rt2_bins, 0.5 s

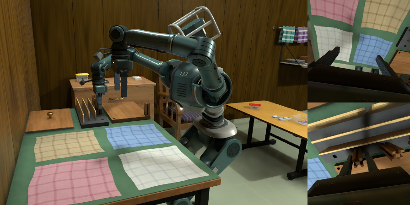R 510 -177 68, 0 0 -100, 3 -100 0, 37. L 483 251 246, 0 0 -100, 0 -100 0, 110. Base. Camera 684 1186 458, -33 -91 -26, -94 33 2

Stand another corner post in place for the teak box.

0 129 129 125 128 128 128 194 128 128 128 128 128 128 0 128 128 128
